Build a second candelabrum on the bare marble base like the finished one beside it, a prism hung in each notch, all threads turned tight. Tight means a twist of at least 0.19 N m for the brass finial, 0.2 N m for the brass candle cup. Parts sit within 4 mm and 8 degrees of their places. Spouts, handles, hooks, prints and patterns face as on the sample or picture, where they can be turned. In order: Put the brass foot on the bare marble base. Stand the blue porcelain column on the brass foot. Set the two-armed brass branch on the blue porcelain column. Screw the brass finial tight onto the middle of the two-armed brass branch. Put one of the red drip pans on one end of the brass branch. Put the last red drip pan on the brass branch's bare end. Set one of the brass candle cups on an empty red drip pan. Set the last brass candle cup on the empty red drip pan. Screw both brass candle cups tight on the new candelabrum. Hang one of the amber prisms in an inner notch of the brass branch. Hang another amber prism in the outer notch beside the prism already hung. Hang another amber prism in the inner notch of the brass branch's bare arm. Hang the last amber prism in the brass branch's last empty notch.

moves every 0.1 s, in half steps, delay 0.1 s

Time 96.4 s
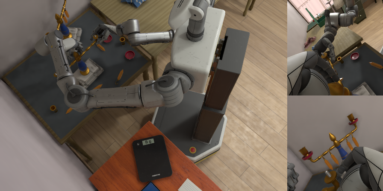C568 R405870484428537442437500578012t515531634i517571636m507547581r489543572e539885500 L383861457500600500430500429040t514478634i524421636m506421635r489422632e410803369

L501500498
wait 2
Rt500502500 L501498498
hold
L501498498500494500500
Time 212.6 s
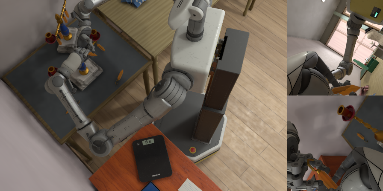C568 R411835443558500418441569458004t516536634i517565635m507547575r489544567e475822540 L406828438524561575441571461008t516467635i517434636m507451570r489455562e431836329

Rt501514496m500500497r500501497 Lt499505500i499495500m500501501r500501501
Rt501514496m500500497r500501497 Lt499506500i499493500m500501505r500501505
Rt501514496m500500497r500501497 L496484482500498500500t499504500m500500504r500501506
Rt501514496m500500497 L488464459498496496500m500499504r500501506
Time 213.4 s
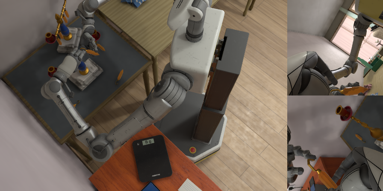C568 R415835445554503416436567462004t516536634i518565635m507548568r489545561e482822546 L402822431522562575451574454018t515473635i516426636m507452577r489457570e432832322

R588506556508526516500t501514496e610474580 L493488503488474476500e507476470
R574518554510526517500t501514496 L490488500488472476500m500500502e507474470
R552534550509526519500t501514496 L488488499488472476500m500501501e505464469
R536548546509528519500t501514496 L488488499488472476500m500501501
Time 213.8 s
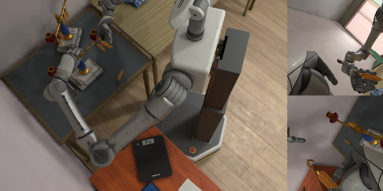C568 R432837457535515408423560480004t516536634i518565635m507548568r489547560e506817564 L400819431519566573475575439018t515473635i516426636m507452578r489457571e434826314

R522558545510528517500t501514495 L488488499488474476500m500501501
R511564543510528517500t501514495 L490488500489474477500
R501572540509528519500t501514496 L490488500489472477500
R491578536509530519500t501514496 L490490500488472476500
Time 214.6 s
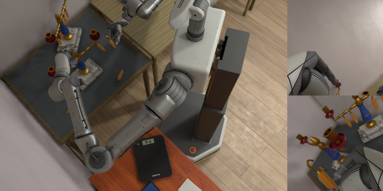C568 R432867475489533406410536523004t516536634i518565635m507548568r489547560e538839562 L394816431517572567528561426017t515473635i516426636m507453580r489457571e435801303

R460566511509532519500 L486498499490476480500
R453560500511532518500 L491500499492482487500
R441546487511532518500 L491502499494486488500
R428532470510532517500 L491502499494486488500
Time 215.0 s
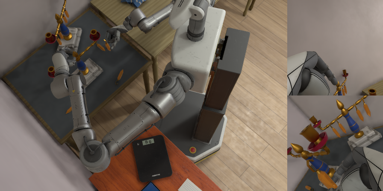C568 R423881478465536414413521544004t516536634i518565635m507548568r489547560e546864542 L391816431517575564549550429017t515473635i516426636m507453580r489457571e434783303

R420520457510530517500 L490502500494486488500
R419508448508528516500 L490504500494486488500
R426502452507524515500 L490506500494486488500
R442500460506520512500e457530372 L492506501494486488500
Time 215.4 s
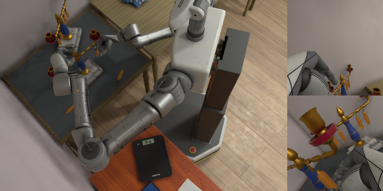C568 R404885469442535427423505564004t516536634i518565635m507548568r489547560e537884502 L388817431518576562562540433017t515473635i516426636m507453580r489457571e433782304

R466500475504514505500 L486510505492482484500
R487500491 L480516508490478480500
R497500500 L474524508489474477500e482518521
L471530506488472476500e480516525
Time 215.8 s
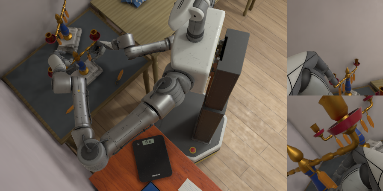C568 R397885465435535432428501569004t516536634i518565635m507548568r489547560e534886492 L384820431519578560573529439017t515473635i516426636m507453580r489457571e432786305

L469530505486472478500
L470530503486474478500
L475530504488478479500
L479520505492482484500
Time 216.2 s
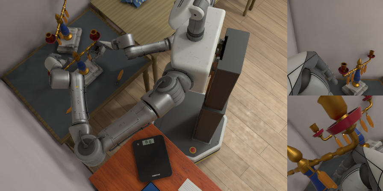C568 R397885465435535433428501570004t516536634i518565635m507548568r489547560e534885491 L377827432522579557588509453017t515473635i516426636m507453580r489457571e428789310

L489512505494488491500
hold
hold
hold
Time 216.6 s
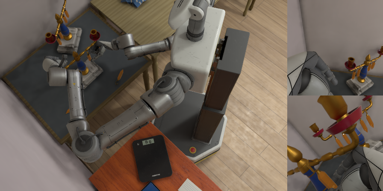C568 R397885465435535433428501570004t516536634i518565635m507548568r489547560e534885491 L374831432523580556592500462017t515473635i516426636m507453580r489457571e425790314

hold
hold
L505496504
hold
hold
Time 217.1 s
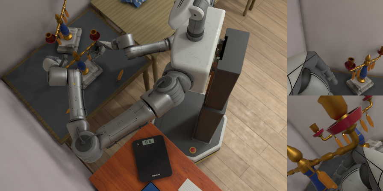C568 R397885465435535432428501570004t516536634i518565635m507548568r489547560e534885491 L374830432523580556592500461017t515473635i516426636m507453580r489457571e425790314

hold
R495500506500500497500
R489500515497502493500
R487502518
R488504516e481502516
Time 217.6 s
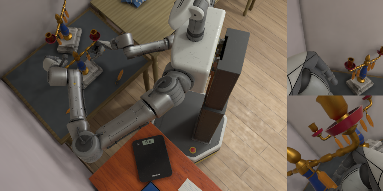C568 R395886466435536433429504570004t516536634i518565635m507548568r489547560e532884493 L374830432523580556592500461017t515473635i516426636m507453580r489457571e425790314

R491506513
R494508508
R498510506
R500512503
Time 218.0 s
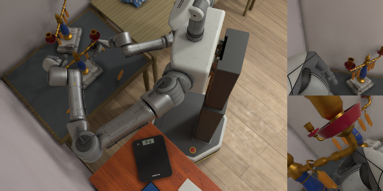C568 R393888469435536433429504570004t516536634i518565635m507548568r489547560e530885494 L374830433523580556592500461017t515473635i516426636m507453580r489457571e425790314

R502508501
hold
Rt504514495i501486495
hold
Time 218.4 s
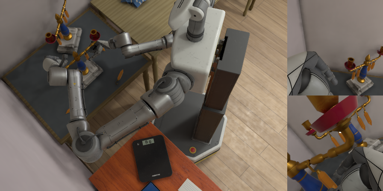C568 R393889469435536433429504570004t516536634i518565635m507548568r489547560e530885494 L374830432523580556592500461017t515473635i516426636m507453580r489457571e425790314

Rt504514496
R503498502t502507498i501494498 L516516505497500500500
Rt500500501i501500500 L536546511496500502500
R503498502t500499500i501501500 L553570516493500503500
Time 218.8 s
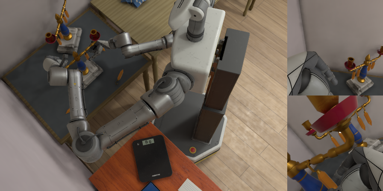C568 R393889469435536433429504570005t516536634i517565635m507548568r489547560e530885494 L375831433523580555592500461017t515473635i516426636m507453580r489457571e425791314

L563580516492500504500
R503498500i500501500 L567584517492500504500e503562510
Rt500499500 L566584518492500504500
Rt499495500i499505500m500500501r500499501 L568586519490500503500
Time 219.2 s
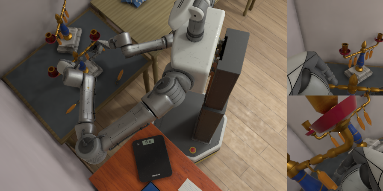C568 R393889469435536433429504570007t516534634i518567636m507548568r489547560e530885494 L387848436521584551592500462017t515473635i516426636m507453580r489457571e426803314

Rt499494500i499506500m500499505r500498505 L566586518490500503500
R513498517r500497507 L566586518490500503500
R531496542m500499508r500498507 L566584518492500504500
R544494569m500500505r500499506 L566584518492500504500e517574527
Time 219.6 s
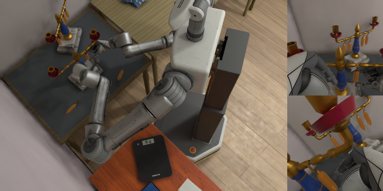C568 R394889470435536433429504570015t515529634i517573636m507547572r489545565e531885495 L401867439519587545592500462017t515473635i516426636m507453580r489457571e428820318

R548496584m499501504 L568584519490500503500
R544484586498494499500m499500502 L566584518490500503500
R540466581497488493500m500500502r500500501e524444644 L564586517492500504500
R533444566498480489500m500500502e505414670 L564586517492500504500
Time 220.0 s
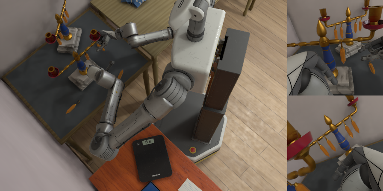C568 R403888486436536432428504569016t515528634i517573636m506547577r489544571e540882511 L415886443516591539592500462017t515473635i516426636m507453580r489457571e433837324

R527428544499472484500m500500502 L564584517490500503500
R520420527499468482500 L557574514492500504500e529556531
R515416516497466480500m500500501 L546560511495500504500e526542526
R513416507497466480500 L530538507496500502500
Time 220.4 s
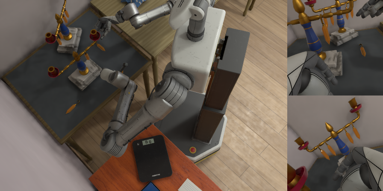C568 R409874496453540421418513555016t515528634i517573636m507547579r489544571e539860546 L427904446513593533593500462017t515473635i516426636m507453580r489457571e441851331

R512416504499466482500 L514514501
R510426503499470484500
R508442503499478487500 L500498497
R504454501500482490500
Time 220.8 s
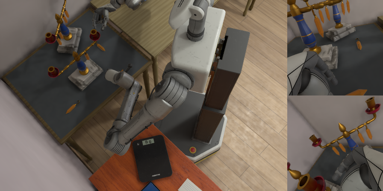C568 R413858498478543412410525535016t515528634i517573636m507547580r489544571e529826567 L431909447513594531593500462017t515473635i516426636m507453580r489457571e443855333

R506456499500482490500
R506456499500482490500
R506458499500484490500
R504456498499484492500
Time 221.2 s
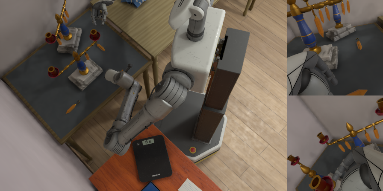C568 R414849498492543410408532523016t515528634i517573636m507547580r489544571e524807572 L431909447513594531593500462017t515473635i516426636m507453580r489457571e443855333

R506456499499484492500
R507448497501478488500
R508432496499472484500
R506422492497468483500
